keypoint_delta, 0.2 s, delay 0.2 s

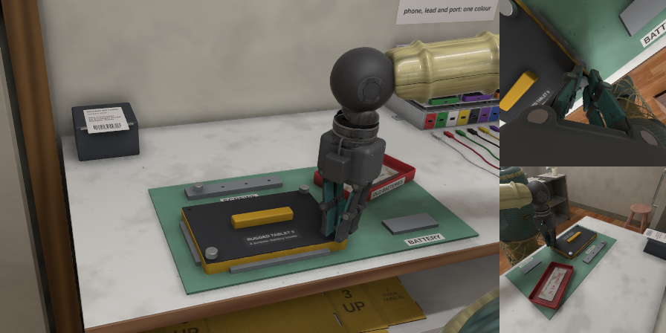R 162 464 694, 0 100 0, 77 0 -64, 13. Camera 513, 2 47 88, 100 -5 0

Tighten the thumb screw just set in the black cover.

R500500500511501502490500499
